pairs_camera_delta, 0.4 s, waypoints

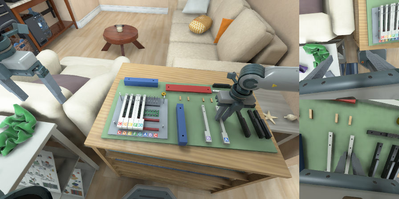R 342 89 653, 0 64 77, 100 7 -6, 21. L -366 -6 461, 0 64 77, 100 7 -6, 128. Base. Camera 588, 0 -64 -77

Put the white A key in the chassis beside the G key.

R: position x=+1 y=+1 z=+1 grip=-11 | L: position x=+0 y=+0 z=+0 rotation rx=+0.1 ry=+0.0 rz=+0.0 | base forward=+0 left=+0 turn_left=+0.0
